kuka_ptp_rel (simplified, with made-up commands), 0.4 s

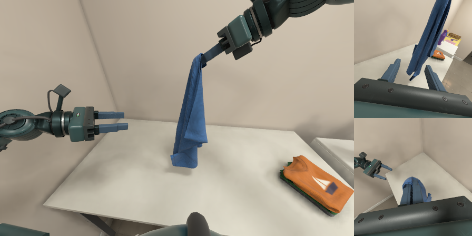R joints 149 30 -127 94 -15 40 -34, 484 -5 1381, 30 74 -60, 93 -38 0, 3. L joints 101 101 -99 134 -45 27 -47, 396 231 1215, 58 -76 -28, -79 -61 1, 60. Torso joints 495. Base. Head 8 35. Camera 116 12 1440, 81 11 -57, 14 -99 0

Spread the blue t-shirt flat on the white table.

R: PTP_REL {A1 -0.50, A2 0.02, A3 1.14, A4 -1.20, A5 -1.40, A6 2.22, A7 0.39}
R: GRIP(1.8)
L: PTP_REL {A1 1.07, A2 0.21, A3 -4.76, A4 -0.67, A5 6.09, A6 -0.85, A7 -9.61}
